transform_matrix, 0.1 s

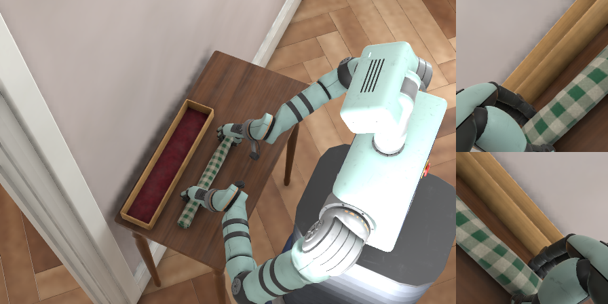R 479 -130 19, 20 0 -98, 98 1 20, 22, tips 13 22 104, 17 57 105, 4 56 105. L 478 97 20, 21 0 -98, -98 -1 -21, 28, tips 13 -19 105, 18 -58 105, 3 -59 105. Base. Camera 7 743 1797, 23 -42 -88, -90 -44 -2
right matrix: -0.012 0.979 0.203 0.479 1.000 0.011 0.003 -0.130 0.001 0.203 -0.979 0.019; gripper: 0.022; thumb: 0.013 0.022 0.104; index: 0.017 0.057 0.105; middle: 0.004 0.056 0.105
left matrix: 0.009 -0.977 0.211 0.478 -1.000 -0.008 0.003 0.097 -0.002 -0.211 -0.977 0.020; gripper: 0.028; thumb: 0.013 -0.019 0.105; index: 0.018 -0.058 0.105; middle: 0.003 -0.059 0.105
base: 0.000 0.000 0.000

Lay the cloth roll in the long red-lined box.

right matrix: -0.012 0.979 0.203 0.479 1.000 0.012 0.004 -0.130 0.001 0.203 -0.979 0.018; gripper: 0.007; thumb: 0.014 0.033 0.102; index: 0.018 0.049 0.104; middle: 0.004 0.053 0.104
left matrix: 0.009 -0.978 0.211 0.479 -1.000 -0.008 0.003 0.098 -0.001 -0.211 -0.978 0.019; gripper: 0.013; thumb: 0.014 -0.031 0.102; index: 0.018 -0.050 0.104; middle: 0.003 -0.056 0.104
